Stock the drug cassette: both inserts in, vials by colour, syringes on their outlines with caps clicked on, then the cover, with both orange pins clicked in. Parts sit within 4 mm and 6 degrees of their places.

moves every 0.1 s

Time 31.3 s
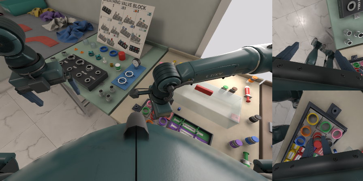C552 R515604301500600500482500598023e589536306 L429580306500600500592500540110e366531265 E500552

hold
hold
hold
hold
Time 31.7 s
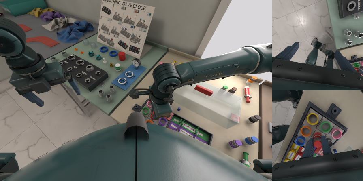C552 R515605301500600500482500598023e589537306 L429581306500600500592500540110e366531265 E500552

R500500500500500500510
R500500500500500500506
hold
hold
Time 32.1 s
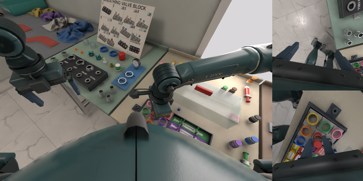C552 R515605301500600500482500598029e589537306 L429581306500600500592500540110e366531265 E500552

hold
hold
R500487500
R502474503500502500513
R509466515500510500500
